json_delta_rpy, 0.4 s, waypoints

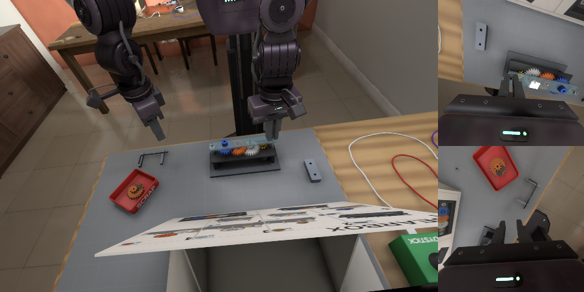R 440 -255 151, 0 0 -100, -83 -56 0, 24. L 441 42 112, 0 0 -100, 23 -97 0, 7. Base. Camera 831 -26 523, -66 -13 -74, -4 99 -14

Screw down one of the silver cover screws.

{"right": {"position": {"x": -0.1, "y": 0.3, "z": 0.0}, "rotation": {"roll": -0.1, "pitch": 0.0, "yaw": -0.1}}, "left": {"position": {"x": 0.8, "y": 0.0, "z": 0.4}, "rotation": {"roll": 0.0, "pitch": 0.1, "yaw": 0.5}, "grip": 0.20}, "base": {"forward": -0.2, "left": 0.2, "turn_left": 0.0}}
